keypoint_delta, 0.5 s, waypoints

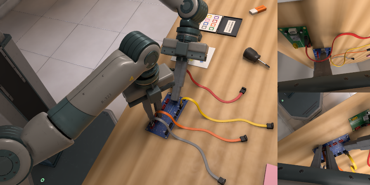R -52 658 419, 2 100 0, 90 -2 44, 14. L 12 657 478, -28 65 -70, 92 -2 -38, 0. Camera 683, -12 79 61, 99 15 0

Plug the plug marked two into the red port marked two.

R501489501486501493513500506 L494505500501507507501507508
